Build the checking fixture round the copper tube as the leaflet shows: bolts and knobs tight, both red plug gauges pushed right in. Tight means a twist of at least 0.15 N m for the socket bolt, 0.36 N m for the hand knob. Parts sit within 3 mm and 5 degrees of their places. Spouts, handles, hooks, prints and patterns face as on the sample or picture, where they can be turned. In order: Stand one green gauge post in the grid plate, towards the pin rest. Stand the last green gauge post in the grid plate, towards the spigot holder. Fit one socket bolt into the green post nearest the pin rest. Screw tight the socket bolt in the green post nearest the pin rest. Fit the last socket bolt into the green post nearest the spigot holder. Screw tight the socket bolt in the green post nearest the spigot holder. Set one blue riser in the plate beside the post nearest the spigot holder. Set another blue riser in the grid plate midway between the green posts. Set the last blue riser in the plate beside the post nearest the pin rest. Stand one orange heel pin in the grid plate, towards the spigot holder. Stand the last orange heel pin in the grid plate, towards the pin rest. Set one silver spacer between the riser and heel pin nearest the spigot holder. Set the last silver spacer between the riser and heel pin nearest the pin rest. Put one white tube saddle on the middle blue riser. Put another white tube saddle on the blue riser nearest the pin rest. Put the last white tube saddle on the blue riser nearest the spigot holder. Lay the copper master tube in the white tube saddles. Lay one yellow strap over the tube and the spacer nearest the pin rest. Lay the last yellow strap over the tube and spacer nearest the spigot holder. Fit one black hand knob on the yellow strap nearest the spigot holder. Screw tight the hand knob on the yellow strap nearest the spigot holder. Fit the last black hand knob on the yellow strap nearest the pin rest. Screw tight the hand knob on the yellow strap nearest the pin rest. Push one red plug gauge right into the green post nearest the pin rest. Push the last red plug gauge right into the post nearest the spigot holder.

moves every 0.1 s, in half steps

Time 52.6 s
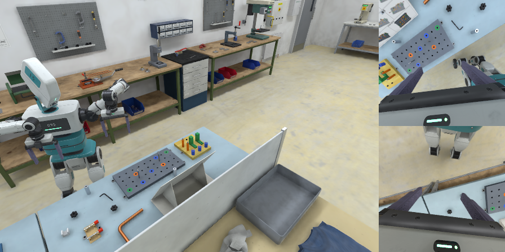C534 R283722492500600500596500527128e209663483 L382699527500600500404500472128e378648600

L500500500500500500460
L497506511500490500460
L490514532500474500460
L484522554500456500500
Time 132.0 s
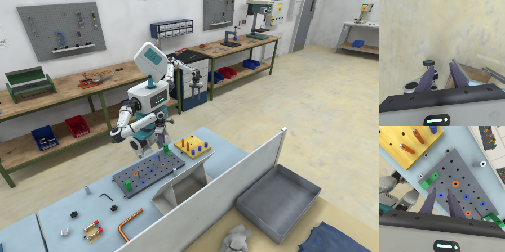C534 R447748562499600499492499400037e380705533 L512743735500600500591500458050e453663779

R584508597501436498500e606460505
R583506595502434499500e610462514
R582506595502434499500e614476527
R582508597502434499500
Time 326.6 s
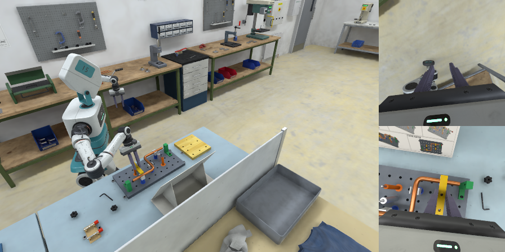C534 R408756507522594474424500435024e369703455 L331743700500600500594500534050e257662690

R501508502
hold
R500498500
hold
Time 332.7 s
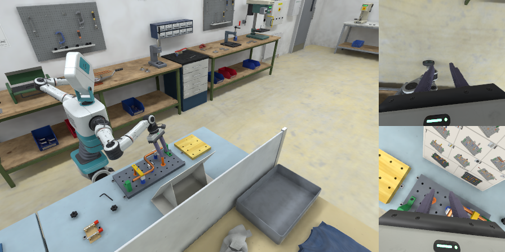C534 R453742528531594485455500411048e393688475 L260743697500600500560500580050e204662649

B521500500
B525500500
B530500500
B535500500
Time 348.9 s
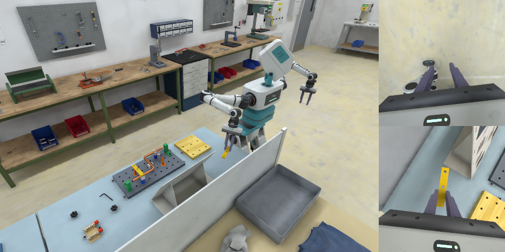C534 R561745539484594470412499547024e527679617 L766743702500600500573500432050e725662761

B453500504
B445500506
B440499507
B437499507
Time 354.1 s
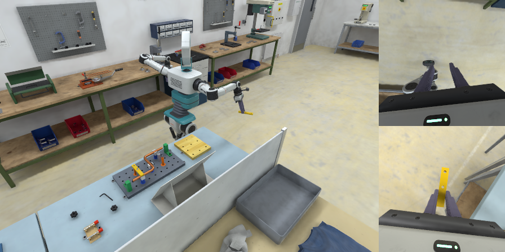C534 R617745667532594487462500407024e541679625 L435743856500600500561500579050e379662808

B497500503
B492500500
B482500500
L497500497 B469500500
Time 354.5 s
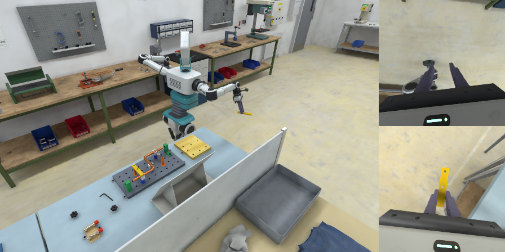C534 R614745664532594486462499407024e538679622 L431743852500600500560500580050e375662805

B458500500
B449500501
B443500501
B438500501
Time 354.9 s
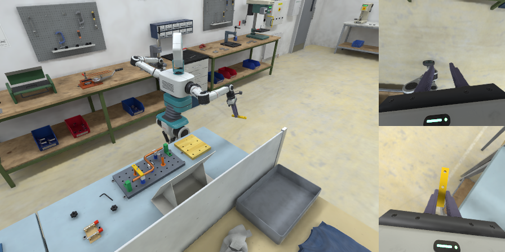C534 R597745648532594487463500407024e523679608 L413743836500600500560500580050e360662790

B436500501
B436500501
B438500500
B442500500
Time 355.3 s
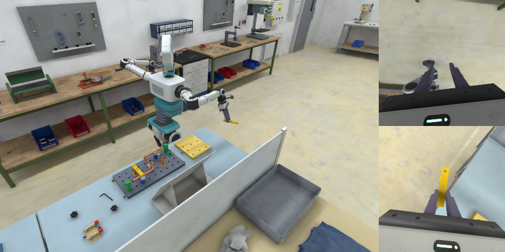C534 R579745632532594487463500407024e502679589 L395743819500600500560500580050e339662771

B449500501
B457500501
B467500500
B478500500
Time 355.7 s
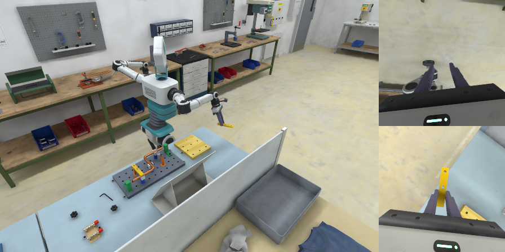C534 R563745617532594487463500407024e488679575 L379743804500600500560500580050e324662757

B490500500
hold
hold
hold
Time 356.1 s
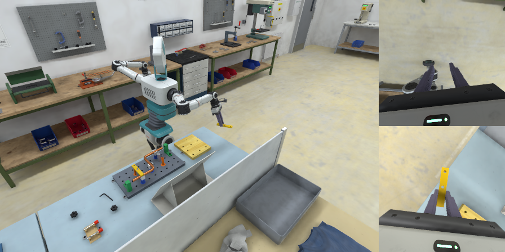C534 R563745617532594487463500407024e486679574 L379743804500600500560500580050e323662755

hold
hold
hold
hold
B497500500
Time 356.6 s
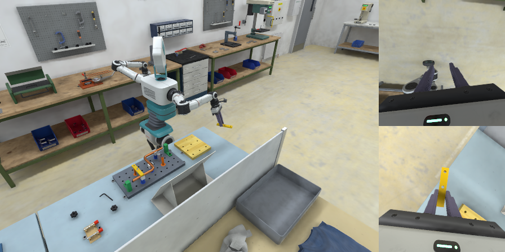C534 R563745617532594487463500407024e487679574 L379743804500600500560500580050e323662755

B489500499
B477500498
B466500496
B457500495
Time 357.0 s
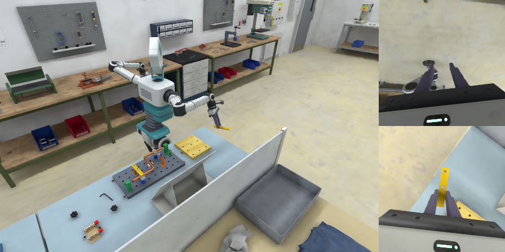C534 R554745608532594486462500407024e479679567 L372743796500600500561500580050e317662750

B450500495
B444500495
B439501494
B435501493
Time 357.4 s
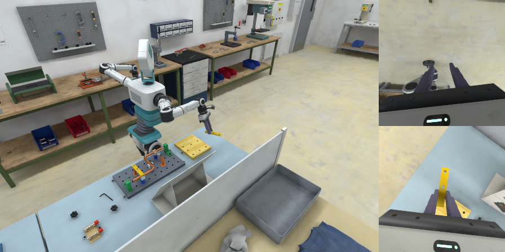C534 R534745588532594486461500408024e460679550 L355743780500600500562500579050e300662735

B433500493
B434500494
B436500494
B440501494
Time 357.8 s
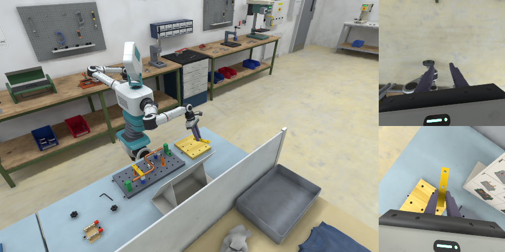C534 R511745566532594485459500409024e435679529 L335743761500600500563500577050e280662718

B446501494
B453500495
B461500496
B470500497
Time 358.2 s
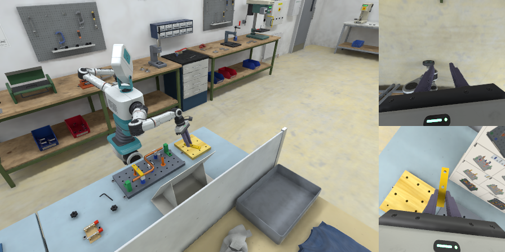C534 R496745553532594485458500409024e417679514 L323743750500600500565500576050e264662705

B480500498
B490500499
B498500497
B501500490
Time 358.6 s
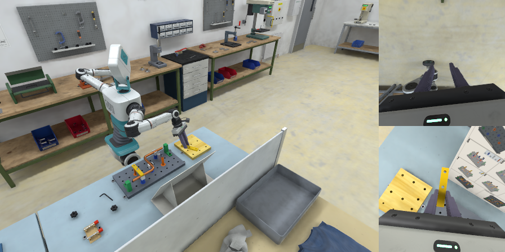C534 R491745548531594485457500410024e412679510 L320743747500600500565500576050e260662702

B501500480
L500500500 B500500470
R497498497 B499500462
B499500454
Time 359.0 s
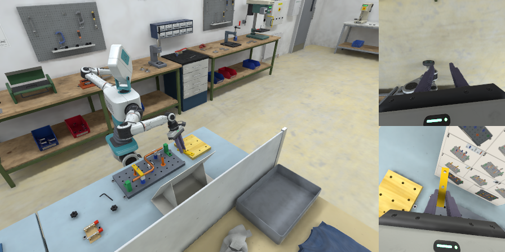C534 R482745535530594482448500415024e402679506 L333743750500600500572500569050e268662710

L500500500 B499500446
L502500499 B500500439
B500500433
B500500429
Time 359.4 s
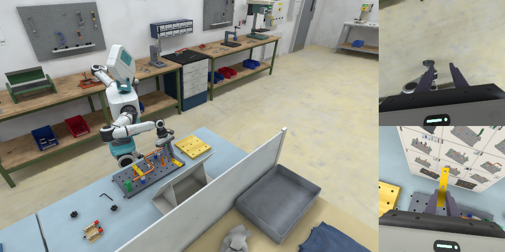C534 R466745515526594477435500424024e379679500 L354743752500600500583500556050e285662725

R499498498 L500500500 B500500425
B500500422
B500500420
B500500420
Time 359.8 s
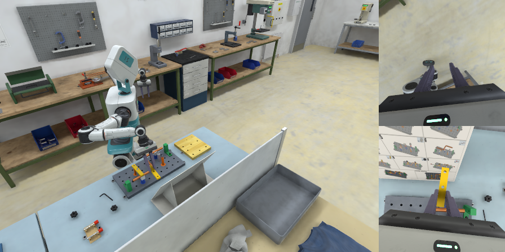C534 R437745492520594472419500442024e349679498 L384743749500600500594500535050e311662739

B500500421
B500500423
B500500426
B500500431
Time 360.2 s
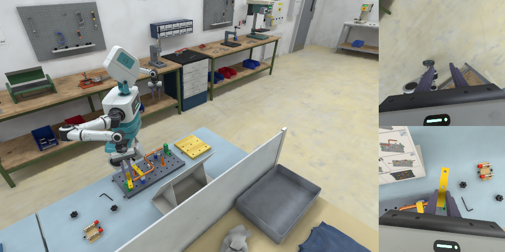C534 R399745475512594467406500465024e319679503 L416743737500600500600500509050e339662746

B500500436
B500500442
R501498502 B500500448
B500500456
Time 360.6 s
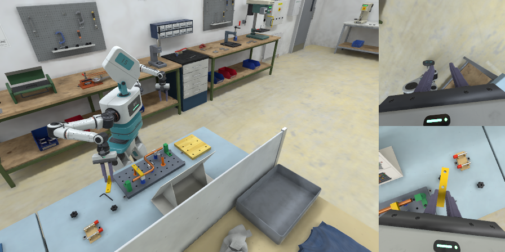C534 R375745470507594466402500480024e298679511 L432743726500600500600500494050e362662747

B500500465
R502498499 L499500502 B500500474
B500500483
R502498501 L499500502 B500500492
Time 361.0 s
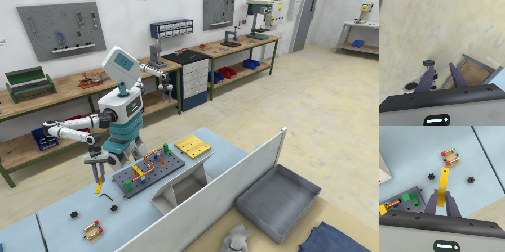C534 R362745469504594465401500489024e288679516 L441743719500600500599500485050e372662746

hold
hold
hold
hold
R520498513500496500500
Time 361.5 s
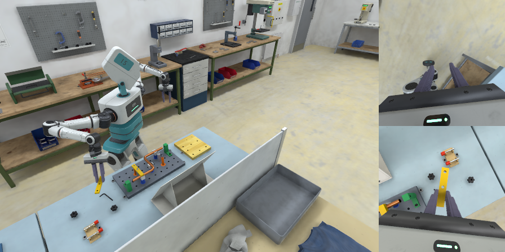C534 R362745469503594465401500489024e288679516 L441743719500600500599500485050e372662746

R546496528500492500500
R571496544498488501500
R591496555500484500500
R601494562500482500500
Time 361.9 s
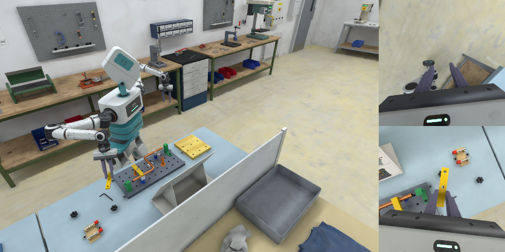C534 R376744478506594466402499481024e297680506 L441743720500600500599500485050e372662746

R603494568502482499500
R600496573501480498500
R595496577499480498500
R590494582500482500500
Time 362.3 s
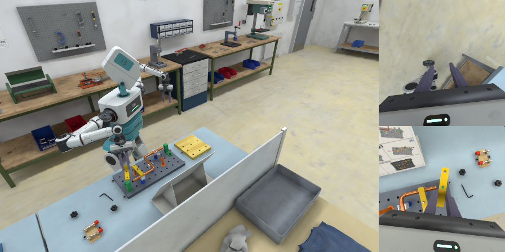C534 R398743494511594467406499467024e321690491 L441743719500600500599500485050e372662746

R586494588500482500500e643562463
R581496593499480498500e643550482
R574496599501480498500e639528497
R566496606502480499500e631498508
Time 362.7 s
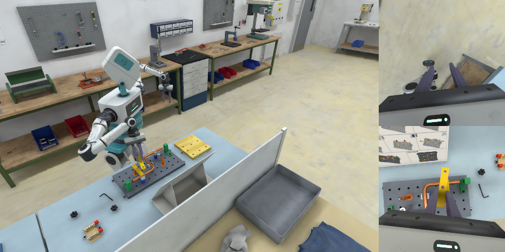C534 R416743514516594469411500454024e353701486 L441743719500600500599500485050e372662746

R559494610502482499500e624466518
R553496612500482500500e614450527 Le500496500
R549502611500482500500e609442537
R546516610502482499500e596438545
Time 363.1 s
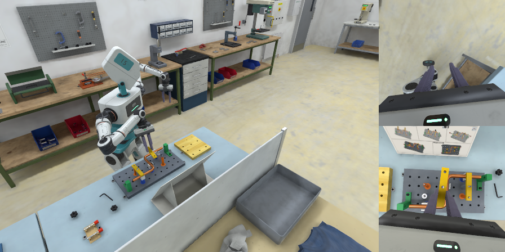C534 R428742538519594471418499442024e380692493 L441743719500600500599500485050e372662746

R543530600502484499500e585450550
R530542568502488499500e559486537
R515548537e530512516
R504532515
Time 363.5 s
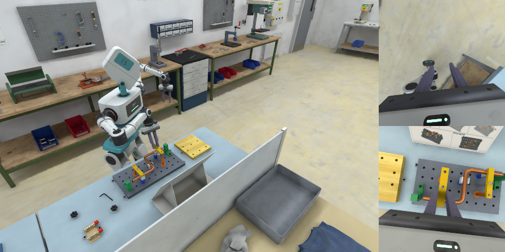C534 R434751554521594473424499435024e394687501 L441743720500600500599500485050e372662746

R501510504
hold
hold
hold
R500498500499498498500
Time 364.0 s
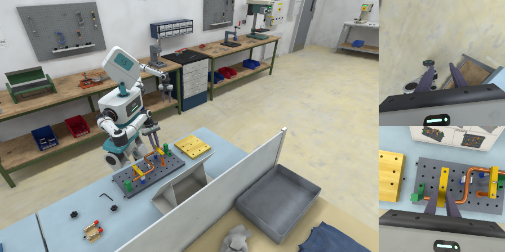C534 R435752554522594474424500436024e394688501 L441743720500600500599500485050e372662746

hold
hold
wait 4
R500500500
hold
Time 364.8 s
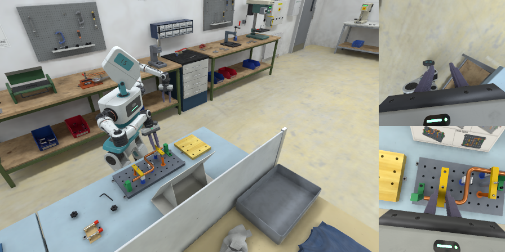C534 R435753554522594474424500435024e394688501 L441743720500600500599500485050e372662746

hold
hold
R500508500500502500500
R498516499
R498518499
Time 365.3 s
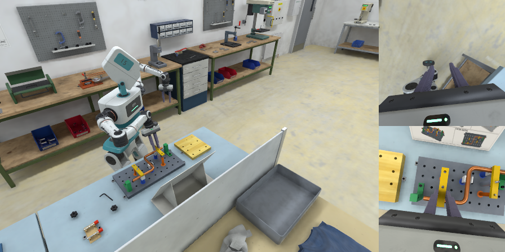C534 R435754554522594474424500436024e394689501 L441743720500600500599500485050e372662746

R498516501
R498510501
R500502500
hold
hold
